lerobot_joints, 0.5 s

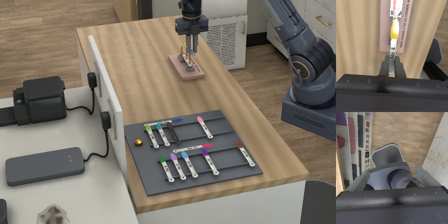R joints -30 -13 4 114 -16 90 53, 252 -170 281, 0 0 -100, -31 -95 0, 110. L joints -5 32 -5 86 -20 64 -23, 514 238 116, -1 0 -100, -54 -84 0, 11. Torso joints 495. Base. Camera -666 1672 1000, 57 -63 -53, -75 -66 -2
{"right_j1.pos": -30.3, "right_j2.pos": -12.8, "right_j3.pos": 3.6, "right_j4.pos": 113.9, "right_j5.pos": -15.6, "right_j6.pos": 90.3, "right_j7.pos": 53.0, "right_grip.pos": 100, "left_j1.pos": -4.7, "left_j2.pos": 32.3, "left_j3.pos": -4.7, "left_j4.pos": 85.9, "left_j5.pos": -19.7, "left_j6.pos": 64.1, "left_j7.pos": -22.9, "left_grip.pos": 10, "t1.pos": 495.0, "forward.pos": 0.0, "left.pos": 0.0, "turn_left.pos": 0.0}

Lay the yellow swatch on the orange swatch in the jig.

{"right_j1.pos": -30.3, "right_j2.pos": -12.9, "right_j3.pos": 3.6, "right_j4.pos": 113.9, "right_j5.pos": -15.6, "right_j6.pos": 90.3, "right_j7.pos": 53.0, "right_grip.pos": 100, "left_j1.pos": -6.8, "left_j2.pos": 41.9, "left_j3.pos": -3.9, "left_j4.pos": 73.5, "left_j5.pos": -19.0, "left_j6.pos": 67.4, "left_j7.pos": -21.1, "left_grip.pos": 8, "t1.pos": 495.0, "forward.pos": 0.0, "left.pos": 0.0, "turn_left.pos": 0.0}
